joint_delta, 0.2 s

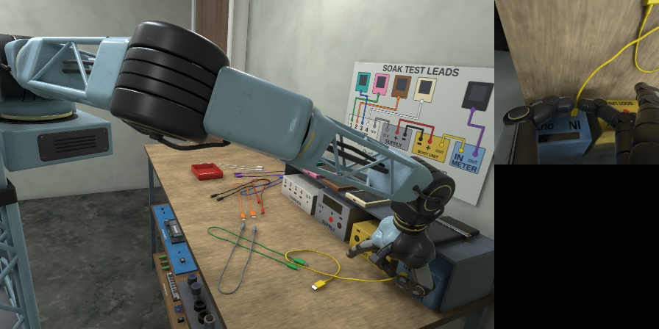R joints 92 87 67 72 -67 54 -101, 549 -692 35, 32 6 -95, 29 95 15, 4, tips 0 -16 157, 30 108 170, 0 11 159, -30 111 168. Torso joints 620. Base. Camera -140 -821 489, 71 63 -32, 68 -73 7

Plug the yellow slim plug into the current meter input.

R499500500497502503496518t500492501i500516488m500511501r500514489 B500500501
